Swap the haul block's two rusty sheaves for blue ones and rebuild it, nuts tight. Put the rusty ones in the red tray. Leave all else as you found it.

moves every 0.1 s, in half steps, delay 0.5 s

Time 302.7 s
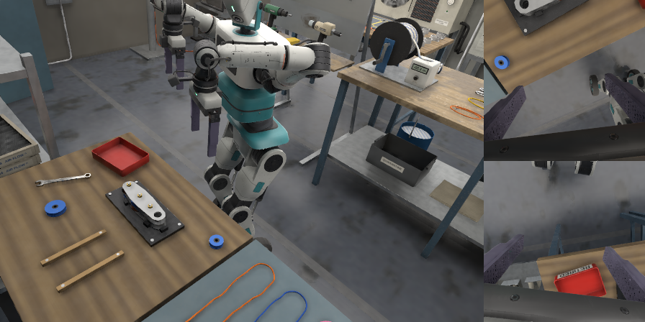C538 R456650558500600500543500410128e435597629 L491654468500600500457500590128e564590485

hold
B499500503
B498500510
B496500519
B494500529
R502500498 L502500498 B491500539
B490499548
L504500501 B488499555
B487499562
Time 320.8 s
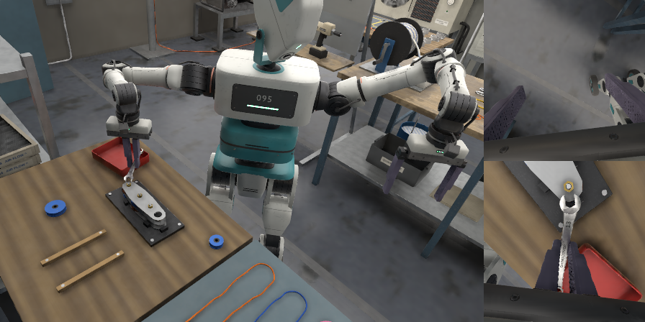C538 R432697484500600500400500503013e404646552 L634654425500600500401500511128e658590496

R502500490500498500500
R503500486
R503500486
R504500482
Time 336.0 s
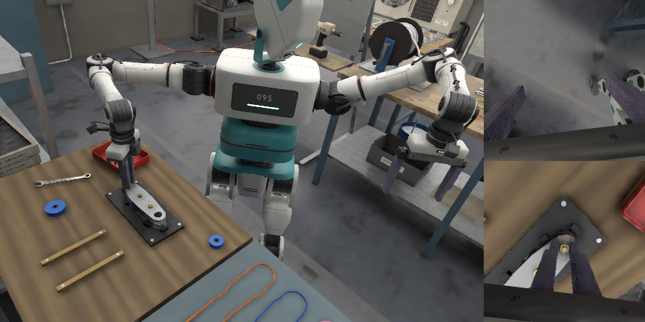C538 R433697462500600500509500600013e400632529 L634654425500600500401500511128e659590496

R500500498500390500500
R500500498500390500500
R500500498500390500500
R500500498500390500500
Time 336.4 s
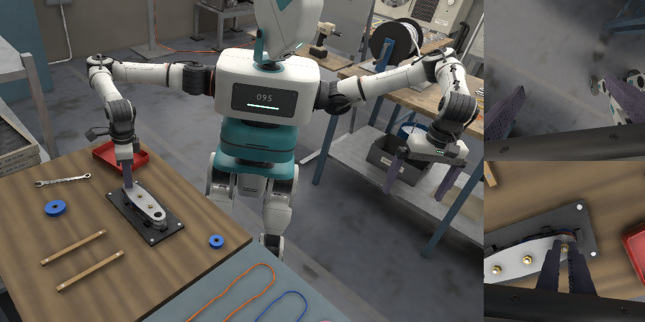C538 R433697462500600500444500583012e400632529 L634654425500600500401500511128e659590496

R500500498500390500500
R500500498500390500500e500492502 Le500500502
R500500498500390500500
R500500498500384500500
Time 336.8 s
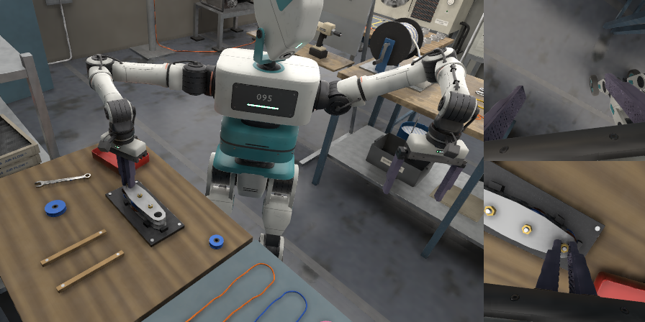C538 R433697462500600500403500524012e400632529 L634654425500600500401500511128e659590496

R500500498500388500500
R500500498500390500500
R500500498500390500500
R500500498500390500500
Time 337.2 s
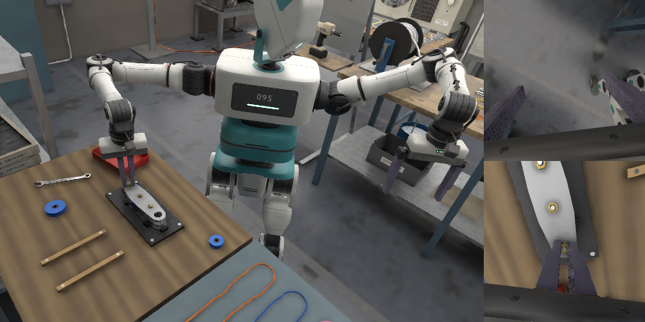C538 R433697462500600500415500447012e400632529 L634654425500600500401500511128e659590496

R500500500500390500500
R502500500500390500500
R502500500500390500500
R502500500500390500500
